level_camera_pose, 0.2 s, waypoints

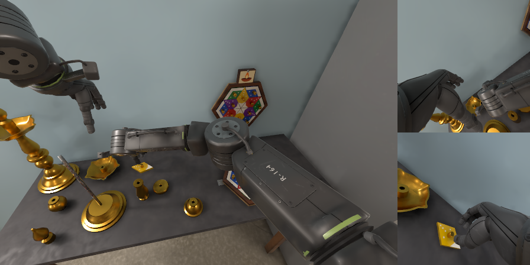R -238 491 419, 0 100 0, -14 0 99, 21, tips 13 22 105, 20 56 105, 5 56 105, -8 34 56, -17 33 50. L -241 214 312, 0 100 0, 23 0 -97, 81, tips 13 10 103, 18 -89 104, 3 -90 105, -11 -90 102, -24 -88 86. Base. Camera 556, 0 65 76, 100 0 0
R441623355500600500486500599021t500500500i500500500m500500500r500500500l500500500 L440553328500600500523500403081t500500500i500500500m500500500r500500500l500500500 B500500500

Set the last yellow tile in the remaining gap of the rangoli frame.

R441624355500600500486500599017t500504500i500496500m501497500r500500499
